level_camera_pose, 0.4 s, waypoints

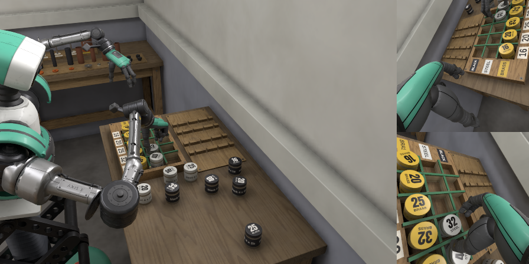R -170 695 1023, 0 100 -1, 42 1 91, 57, tips 14 11 125, 24 82 125, 7 83 125, -10 40 64, -22 39 59. L -342 601 1361, -1 100 -1, -91 -1 41, 93, tips 15 7 124, 24 -101 126, 7 -101 125, -10 -40 66, -21 -39 60. Base. Camera 1642, 0 54 84, 100 1 0
R457674506500600499542501591057t500500500i500500500m500500500r500500500l500500500 L415650590499600499409499541093t500500500i500500500m500500500r500500500l500500500 B500500500

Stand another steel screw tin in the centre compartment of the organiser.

R490674482499600500542501591057r500500502l501500500 Lm500499499
